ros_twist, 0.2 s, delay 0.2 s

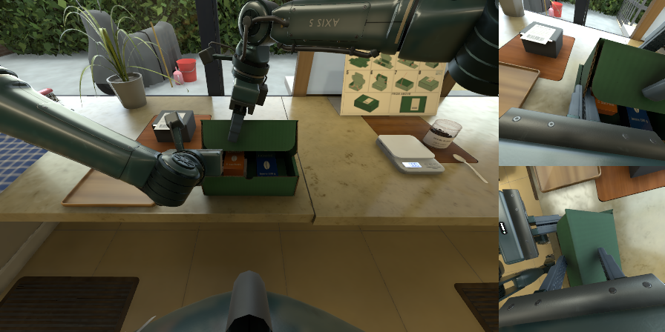R 516 35 1093, 2 27 -96, 100 0 2, 57. L 497 110 1033, 89 -1 -47, -1 -100 0, 2. Base. Head 0 42. Camera 113 0 1337, 74 0 -67, 0 -100 0

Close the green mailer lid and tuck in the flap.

right_twist: {linear: {x: 0.000, y: 0.000, z: 0.000}, angular: {x: 0.00, y: 0.00, z: 0.00}}
right_gripper: {position: 0.055}
left_twist: {linear: {x: 0.019, y: -0.001, z: -0.001}, angular: {x: 0.03, y: 0.00, z: -0.08}}
left_gripper: {position: 0.018}
cmd_vel: {linear: {x: 0.000, y: 0.000}, angular: {z: 0.00}}
head: {pan: 0.00, tilt: 0.00}
